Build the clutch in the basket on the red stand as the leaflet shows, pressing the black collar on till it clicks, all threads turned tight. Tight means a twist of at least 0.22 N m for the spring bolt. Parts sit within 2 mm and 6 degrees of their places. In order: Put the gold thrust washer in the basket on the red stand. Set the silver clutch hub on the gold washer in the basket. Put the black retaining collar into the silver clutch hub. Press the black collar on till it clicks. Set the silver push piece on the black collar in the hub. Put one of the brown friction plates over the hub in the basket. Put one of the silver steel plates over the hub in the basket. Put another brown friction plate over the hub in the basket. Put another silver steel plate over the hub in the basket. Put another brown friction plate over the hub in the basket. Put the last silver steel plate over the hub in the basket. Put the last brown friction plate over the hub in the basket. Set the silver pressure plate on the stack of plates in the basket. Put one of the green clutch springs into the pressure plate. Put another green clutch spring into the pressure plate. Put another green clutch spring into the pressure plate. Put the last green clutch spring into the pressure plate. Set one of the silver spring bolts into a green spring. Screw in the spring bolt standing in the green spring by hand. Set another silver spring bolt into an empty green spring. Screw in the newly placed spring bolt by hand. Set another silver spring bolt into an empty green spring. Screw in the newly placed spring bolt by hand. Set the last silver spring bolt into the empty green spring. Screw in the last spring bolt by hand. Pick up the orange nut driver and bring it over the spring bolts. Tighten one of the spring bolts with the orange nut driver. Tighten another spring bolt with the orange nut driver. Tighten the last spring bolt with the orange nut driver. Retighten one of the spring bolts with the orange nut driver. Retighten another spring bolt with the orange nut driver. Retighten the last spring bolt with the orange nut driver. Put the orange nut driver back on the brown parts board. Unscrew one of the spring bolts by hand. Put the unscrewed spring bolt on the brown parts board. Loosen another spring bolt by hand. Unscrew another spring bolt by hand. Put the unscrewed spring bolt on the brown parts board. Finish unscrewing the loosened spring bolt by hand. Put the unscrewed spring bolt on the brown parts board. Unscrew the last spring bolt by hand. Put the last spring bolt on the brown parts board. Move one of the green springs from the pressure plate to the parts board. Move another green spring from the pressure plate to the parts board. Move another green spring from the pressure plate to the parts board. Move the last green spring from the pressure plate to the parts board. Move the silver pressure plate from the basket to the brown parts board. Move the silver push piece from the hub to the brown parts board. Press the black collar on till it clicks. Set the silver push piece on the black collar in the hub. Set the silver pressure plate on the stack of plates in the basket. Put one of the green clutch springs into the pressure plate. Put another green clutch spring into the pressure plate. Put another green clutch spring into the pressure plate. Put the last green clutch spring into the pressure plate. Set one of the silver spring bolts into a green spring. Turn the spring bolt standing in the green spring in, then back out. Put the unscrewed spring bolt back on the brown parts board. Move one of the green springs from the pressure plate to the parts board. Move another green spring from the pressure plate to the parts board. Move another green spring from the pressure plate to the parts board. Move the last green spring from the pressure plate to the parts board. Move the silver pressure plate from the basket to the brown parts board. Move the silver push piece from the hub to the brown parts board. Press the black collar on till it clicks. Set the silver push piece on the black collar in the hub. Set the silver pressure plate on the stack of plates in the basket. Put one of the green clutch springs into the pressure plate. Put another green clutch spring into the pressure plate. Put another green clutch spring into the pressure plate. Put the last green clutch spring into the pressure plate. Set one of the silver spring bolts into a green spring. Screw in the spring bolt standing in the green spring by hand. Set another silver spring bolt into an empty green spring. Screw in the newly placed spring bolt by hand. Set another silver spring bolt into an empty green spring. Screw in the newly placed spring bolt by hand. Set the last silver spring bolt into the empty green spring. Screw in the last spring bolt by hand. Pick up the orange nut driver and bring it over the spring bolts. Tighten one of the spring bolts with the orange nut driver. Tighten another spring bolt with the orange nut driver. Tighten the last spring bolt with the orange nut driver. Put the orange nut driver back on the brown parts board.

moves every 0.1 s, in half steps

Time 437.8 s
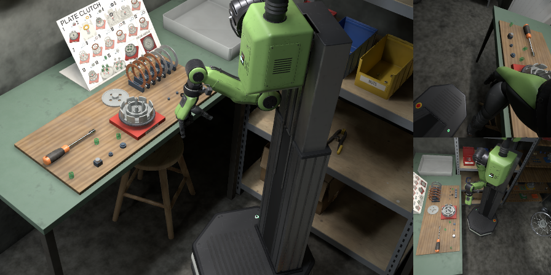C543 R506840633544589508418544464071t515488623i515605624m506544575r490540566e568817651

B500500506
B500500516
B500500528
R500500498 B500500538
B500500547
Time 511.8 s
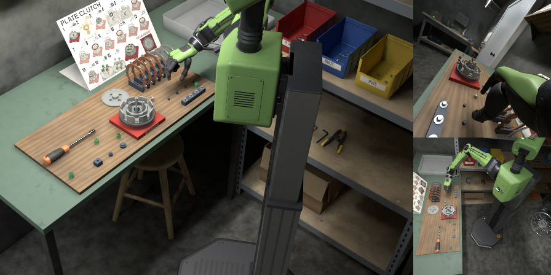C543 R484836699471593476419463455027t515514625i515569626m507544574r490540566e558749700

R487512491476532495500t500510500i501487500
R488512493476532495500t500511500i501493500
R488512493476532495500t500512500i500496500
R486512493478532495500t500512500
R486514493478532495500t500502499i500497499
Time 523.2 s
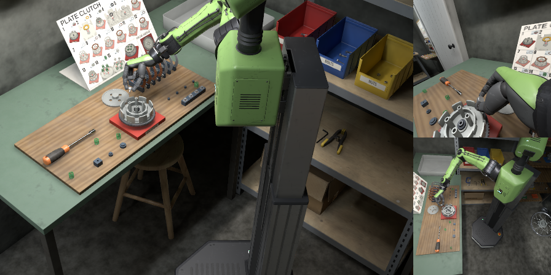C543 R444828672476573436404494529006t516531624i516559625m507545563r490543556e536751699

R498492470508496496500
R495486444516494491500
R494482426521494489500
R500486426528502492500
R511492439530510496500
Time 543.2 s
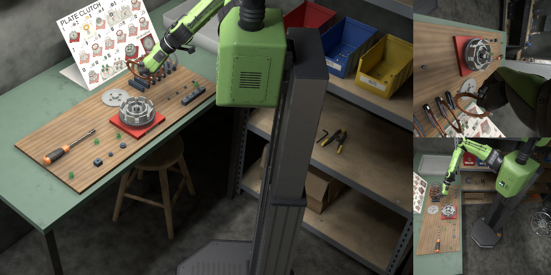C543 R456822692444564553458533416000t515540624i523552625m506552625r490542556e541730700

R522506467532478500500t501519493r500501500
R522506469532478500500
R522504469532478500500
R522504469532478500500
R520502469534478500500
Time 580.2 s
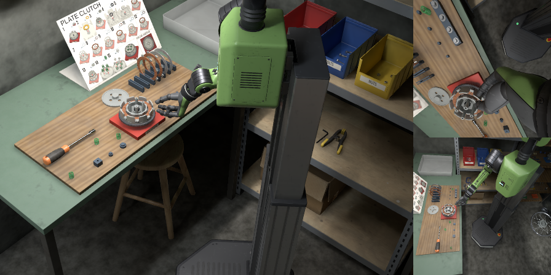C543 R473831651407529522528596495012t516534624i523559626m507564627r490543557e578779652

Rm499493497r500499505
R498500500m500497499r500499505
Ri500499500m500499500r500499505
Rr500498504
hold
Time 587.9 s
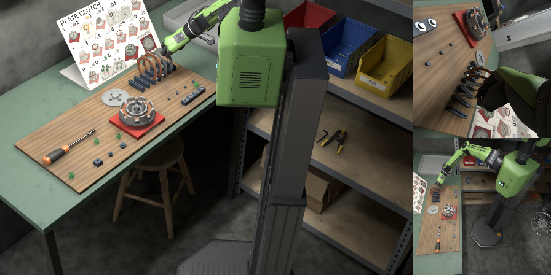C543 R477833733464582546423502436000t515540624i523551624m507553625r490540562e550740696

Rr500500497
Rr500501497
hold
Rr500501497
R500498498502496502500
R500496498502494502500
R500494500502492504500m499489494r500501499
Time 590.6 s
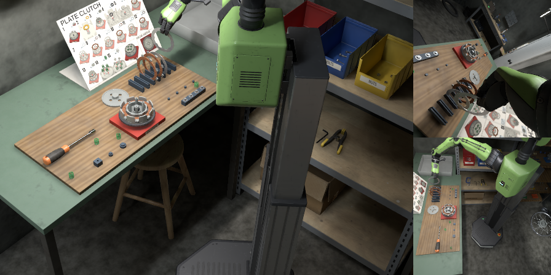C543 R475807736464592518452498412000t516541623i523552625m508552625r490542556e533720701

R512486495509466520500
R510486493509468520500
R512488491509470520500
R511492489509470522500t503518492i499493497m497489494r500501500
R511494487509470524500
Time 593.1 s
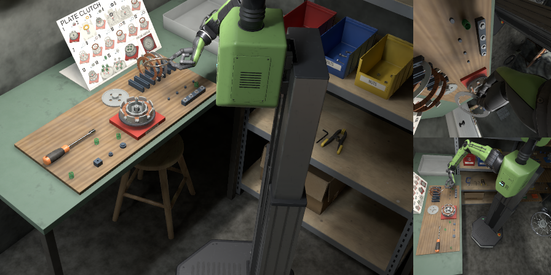C543 R481819700403508478521568430000t516541623i523553625m505552625r490543556e554738696

R489542443533500518500
R483540441533504516500
R477536439535506512500
R472532435537508508500
R466524430536512504500
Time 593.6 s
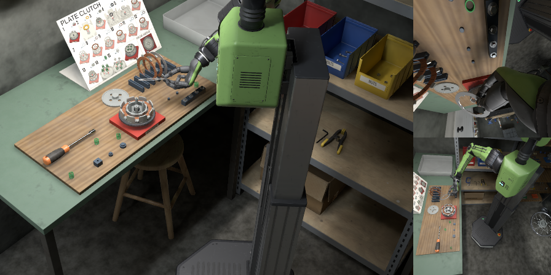C543 R476829684401501483509589455000t516541623i523553625m505552625r490543556e563745691

R464514428534516500500t500517493i498491496
R464504430534520496500
R470496434532522492500
R474488437530524490500
R481484443527524488500
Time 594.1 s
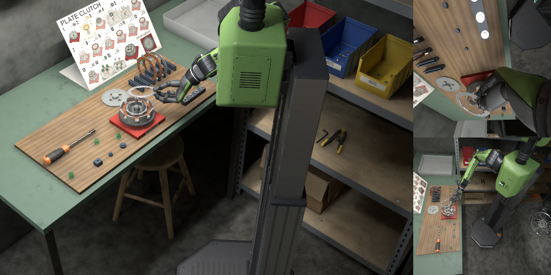C543 R468830667400506501506598481000t515541623i523553625m505552625r490543556e571758680

R483480445525526485500
R481480447521526481500
R483486453517522477500
R486494461513518475500
R488500471507512478500
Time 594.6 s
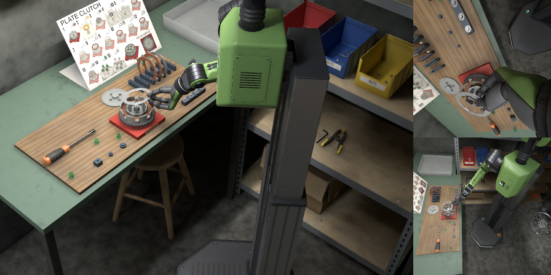C543 R464826656405521523521598496000t515541623i523553625m505552624r490543556e572780657

R493502480501508484500
R497502490500504492500
hold
hold
hold
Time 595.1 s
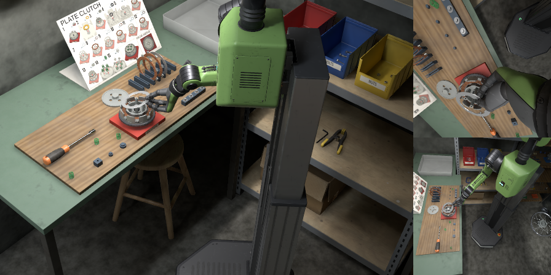C543 R463827653408528527528596496000t515541623i523553625m505552624r490543556e569785650

hold
R498502502502500498500t499517493m500492496
R498506502502502494500
R496510502502504492500
R494512500502504492500
R496514500500504494500
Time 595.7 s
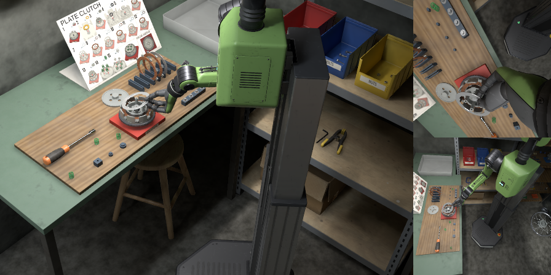C543 R462829654410532529532595496000t515541623i523553625m505552625r490543556e567787648

R498514500500502496500
R500514500
R500512500500500498500
R500508500
Rt500513495i499493497m500494497
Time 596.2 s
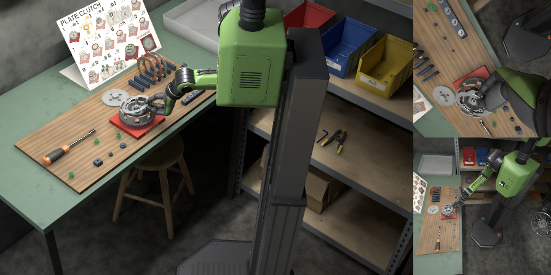C543 R462832654411534530535594496000t515541623i523553625m505552625r490543556e566788646

Rt500504498i500498499m500498499
Rt500499500i500501500m500501500
Rt500498500i500502500m500502500
Rt500497500i500503500m500504500
hold
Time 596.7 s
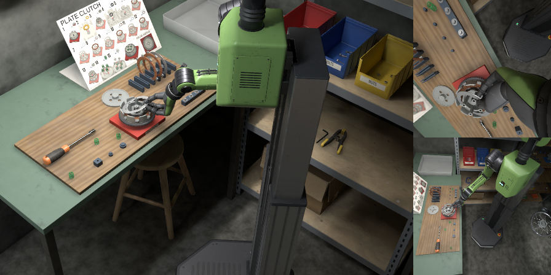C543 R462832654411534530535594496001t515538624i523555625m505553624r490543556e566788646

hold
Rt500501500m500504501
Rt500501500m500505502
R500500500
R508500498m499506502
R535498488498498498500
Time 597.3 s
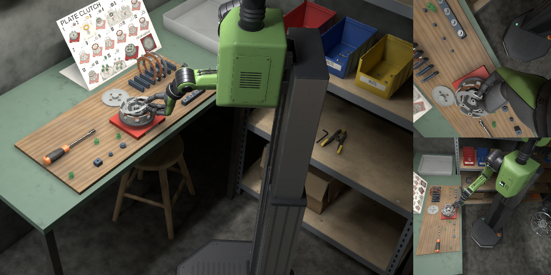C543 R463832653411535529535594496004t515537624i523556625m505555624r490543556e566788646

R563494480496498498500
R557484483496498500500i499501500
R532478490t500499500i500502500m501500500r500498504
R510482497500500500500t500498501r500497506
Rm501500500r500497507
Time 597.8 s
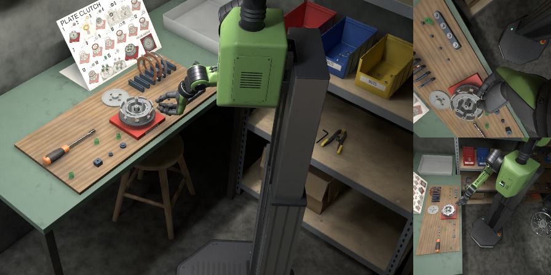C543 R473828650411536528536593494007t515536624i523558625m505559625r490541561e575782649

R498500500m501500500r500499506
Rt500499500
hold
Rr500500501
hold
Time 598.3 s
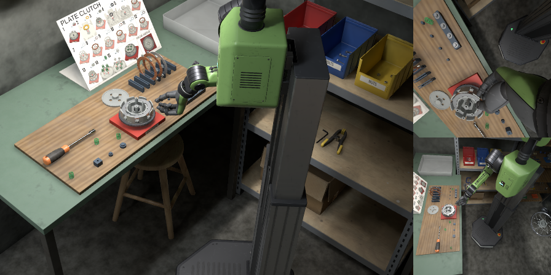C543 R473828650411536528536593494009t515535624i523558625m506559625r490540565e575782649

hold
R500504502502502496500t500492500i500509500m500508500
R498510504503504490500t500483500i500517500m500517500
R496518506505506482500t500476500i500524500m500524500
R492524508505506476500t500479500i500521500m500521500
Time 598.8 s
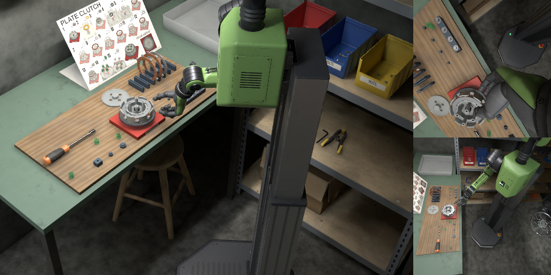C543 R472831651415543531544590495048t515516625i523579625m506579626r490540566e572785646

R492526508506508470500
R493526510504508466500
R494522508504508462500m500501500
R494520508502508462500
R494516508502508466500
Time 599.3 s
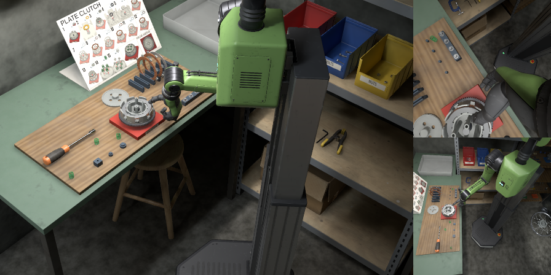C543 R472838654435566538569572494066t515506624i523587625m506587625r490540566e557794640

R495512510500506470500
R494508506501504476500
R496506504499502484500
R498502502500502492500
R500500500
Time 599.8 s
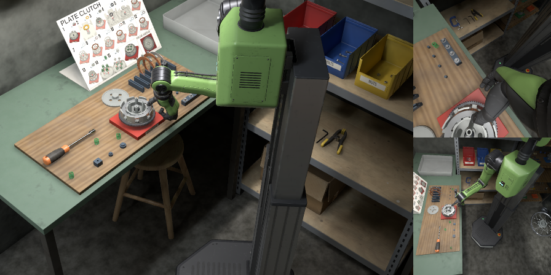C543 R471840655447575540579561492066t515506624i523587625m506587625r490540566e546796639

hold
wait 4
R500502500
R500508500
R500512500
R498512498
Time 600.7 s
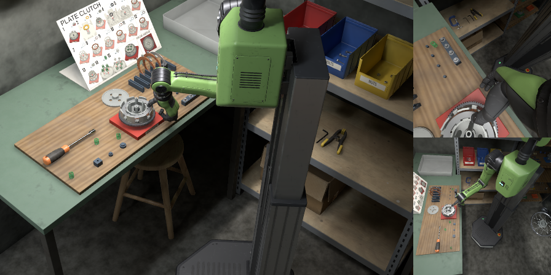C543 R471842655447575539579561491066t515506624i523587625m506587625r490540566e546796639

R498512498498498500500
R500508494
R502504492498500500500
R499502490
R497500490498500500500
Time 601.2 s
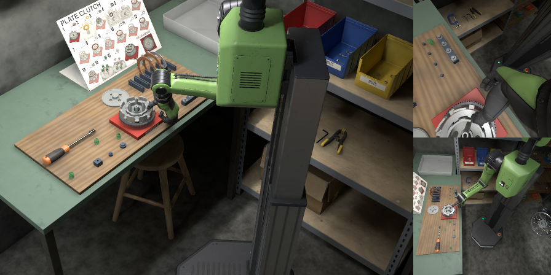C543 R471843654447576538579561491066t515506624i523587625m506587625r490540566e546797638

R499500490
R499500490498500500500
R501500490498500500500
R500500492
R500498492
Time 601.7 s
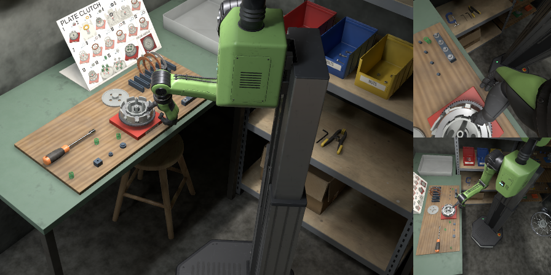C543 R471844652446576536579560490066t515506624i523587625m506587625r490540566e546797636

R498496494498498502500
R500492496
R502490498500500502500
R500488500
R500488500500500502500
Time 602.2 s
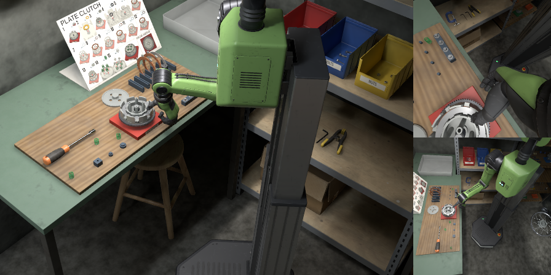C543 R471841651445575536578562490066t515506624i523587625m506587625r490540566e547797636

R500488500
R500492500
R500496502500500500500
hold
R500500500
hold
R500498498500500504500
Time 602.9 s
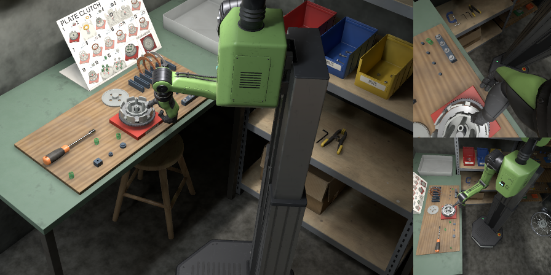C543 R471840651445575536578562490066t515506624i523587625m506587625r490540566e547797636

R502496500501498510500
R504492500501496518500
R508490498501496524500
R508484498500496530500
R508480498500494534500
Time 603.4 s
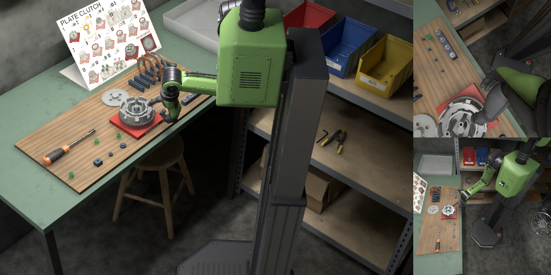C543 R471837650432564535567574493066t515506624i523587625m506587625r490540566e556794638

R508478498500494536500
R508476498498494536500
R506476500498494534500
R506476500496492530500
R504482500497494522500
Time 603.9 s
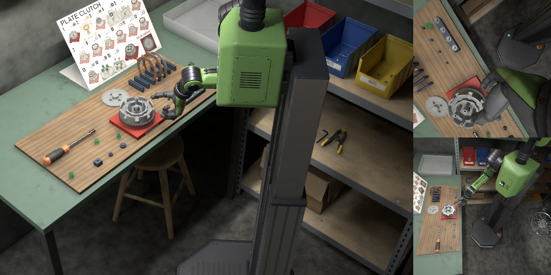C543 R472830650414541530542591494066t515506624i523587625m506587625r490540566e572786645

R502488500497496514500
R500494500498498508500
hold
hold
hold
hold
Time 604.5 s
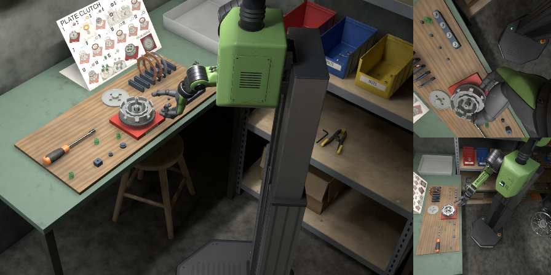C543 R472828650411536528535593493066t515506624i523587625m506587625r490540566e575782648

R504502504498502502500t500507500i500492500m500492500
R507504510494506506500t500512500i500487500m500488500
R511506521489512511500t500511500i500488500m500488500
R514508529485518515500t500510500i500488500m500488500
R516510537479520517500t500510500i500488500m500488500
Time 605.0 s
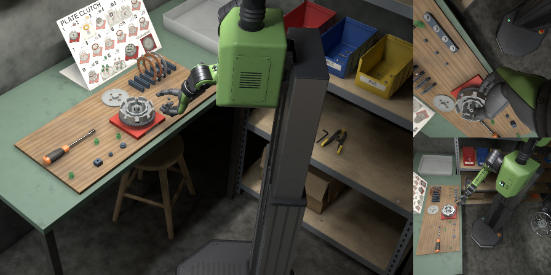C543 R475830655411531534526595482036t515520625i523571625m506571626r490540566e578778655

R516512539475520519500t500510500i500488500m500488500
R512512541471520518500t500511500i500495500m500494500
R508512542471520516500t500504500i500496500m500496500
R504510542469518512500t500505500
R500510542467516512500t500504499i500496500m500496499
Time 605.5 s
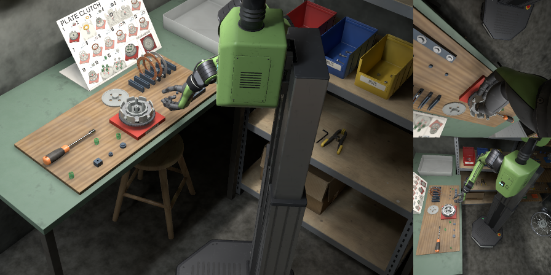C543 R477832666413528541507589455015t515531625i523561625m506561626r490540566e577763672

R496510542467516510500t500502500i500499500m500499500
R494510542466516508500t500501500
R492508542464516506500
R490506543464514504500m500501500
R488506543464514504500
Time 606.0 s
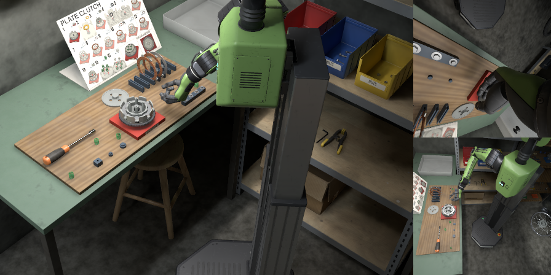C543 R475835677417536543495571430013t515533625i523561625m506561626r490540566e568751686

R488506543464514502500
R486504543464514502500
R488500545464514502500
R488498545464514502500
R490496545466514500500
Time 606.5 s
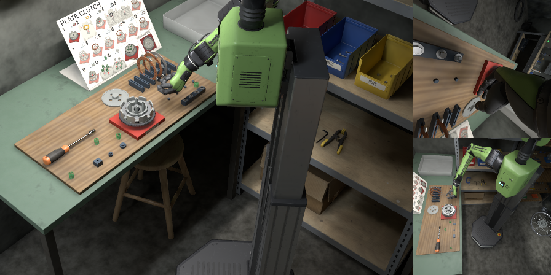C543 R473836688422548539484544412013t515533625i523561625m506561625r490540566e560745692

R490494545466514500500
R490490545464514500500
R492488544464514502500
R494486544464514502500
R496482544466516500500
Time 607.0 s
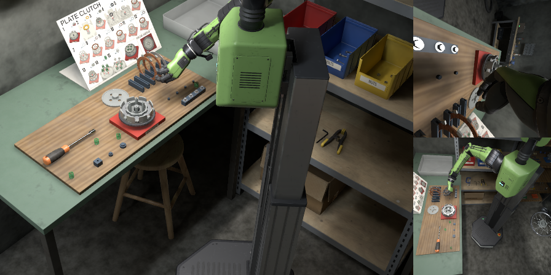C543 R471833700426560531472514405013t515533625i523561625m506561625r490540566e556743694

R495478546466516500500
R492476542468516502500
R490476539472514504500
R490480529480512503500
R491486519486510501500
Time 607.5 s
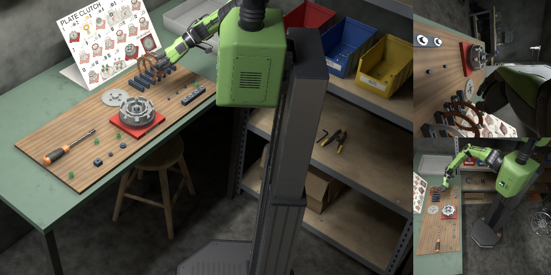C543 R469828709428566524461491408013t515533625i523561625m506561625r490540566e553745694

R494494508
hold
hold
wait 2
R496504500502504500500
R492508502504508498500
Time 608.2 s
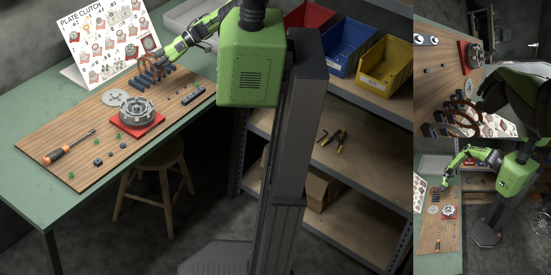C543 R468828710429566525459490409013t515533625i523561625m506561625r490540566e552745694

R488510505506510498500
R486512507508512496500
R488512507508514496500
R488512507506514496500
R490510505504512498500
